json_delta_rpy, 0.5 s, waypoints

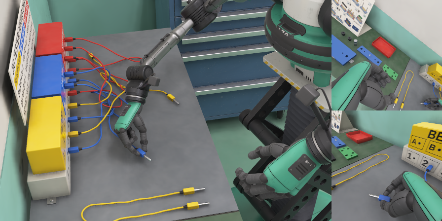R 487 -111 35, -15 54 -83, 97 22 -3, 1, tips 15 36 124, 16 59 125, 7 44 65, -10 40 58, -21 39 53. L 422 304 318, 14 -81 -57, -81 -42 40, 25, tips 15 -26 124, 21 -67 126, 4 -67 125, -12 -68 122, -27 -69 109. Base. Camera 805 795 939, -32 -71 -62, -90 43 -3

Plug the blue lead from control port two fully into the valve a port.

{"right": {"position": {"x": 10.6, "y": -45.2, "z": 51.9}, "rotation": {"roll": 0.3, "pitch": -0.1, "yaw": -32.5}, "grip": 0.00, "thumb": {"thumb_x": 2.2, "thumb_y": 16.2, "thumb_z": -5.6}, "index": {"index_x": 2.8, "index_y": -15.4, "index_z": -5.7}, "middle": {"middle_x": 0.0, "middle_y": 0.5, "middle_z": -2.0}, "ring": {"ring_x": 0.0, "ring_y": 1.4, "ring_z": -1.5}, "little": {"little_x": -0.3, "little_y": 1.6, "little_z": -1.5}}, "left": {"position": {"x": -0.2, "y": -0.1, "z": 0.1}, "grip": 0.27, "middle": {"middle_x": 0.0, "middle_y": -0.5, "middle_z": 0.0}, "ring": {"ring_x": 0.0, "ring_y": 0.1, "ring_z": 0.0}, "little": {"little_x": 0.1, "little_y": -0.4, "little_z": 0.0}}}
